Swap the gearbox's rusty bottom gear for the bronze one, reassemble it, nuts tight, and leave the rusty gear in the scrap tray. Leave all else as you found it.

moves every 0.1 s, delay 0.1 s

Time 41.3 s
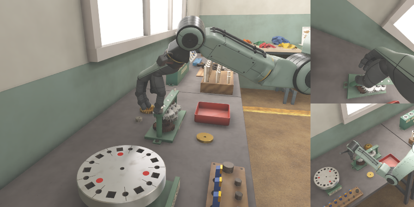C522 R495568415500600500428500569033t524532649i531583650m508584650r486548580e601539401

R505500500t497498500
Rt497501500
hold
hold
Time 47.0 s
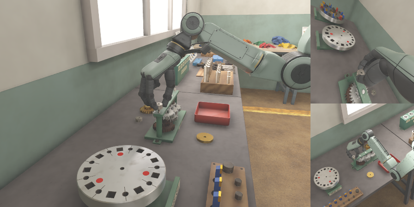C522 R498564415500600500408500461018t520537649i531573650m508575650r486551567e602539412

R476493495500514500500t500515496
R473502495500516500500t500514496m500494498
R474509496500516500500i499492497
R476512496501516500500
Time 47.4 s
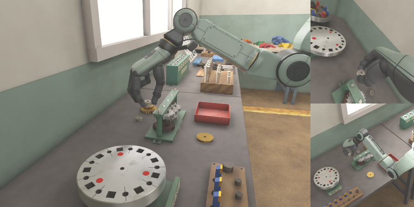C522 R489563413501600499402500480018t519537649i531573650m508575650r486551567e597536411

R476512496501515501500
R476513496500515501500
R475514496500516501500
R473520496501516500500
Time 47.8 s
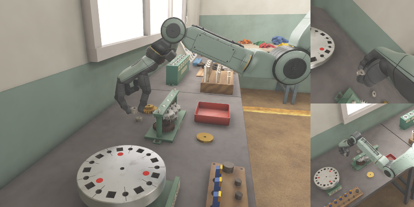C522 R478568412501600499400501504018t519537649i531573650m508575650r486551567e591534408

R472526495501516500500
R477533496500515501500
R485537497500512501500
R493535499501507501500
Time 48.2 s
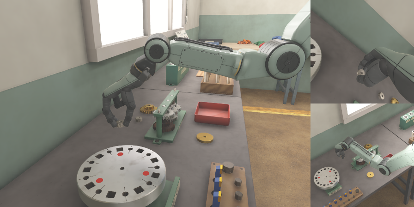C522 R467581410501600499404501527018t519537649i531573650m508575650r486551567e583529405

R498530500
R500523500
R501515500500500501500
R501507500
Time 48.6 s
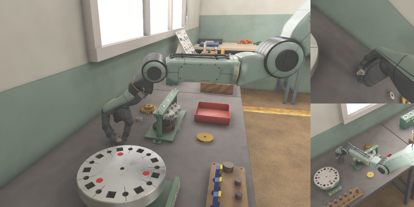C522 R465592410501600500405501530018t519537649i531573650m508575650r486551567e581527404

Rt501513497i499493498
R500500501
hold
hold
